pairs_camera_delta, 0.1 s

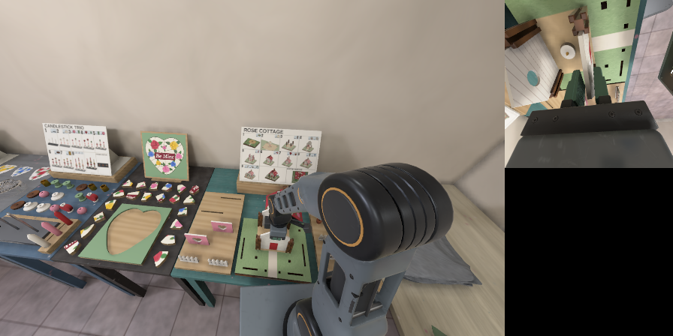R 91 255 651, 0 75 66, -11 65 -75, 19. Base. Camera 766, 0 -75 -66

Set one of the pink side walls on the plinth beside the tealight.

position x=+0 y=-4 z=-4 | base forward=+0 left=+0 turn_left=+0.0
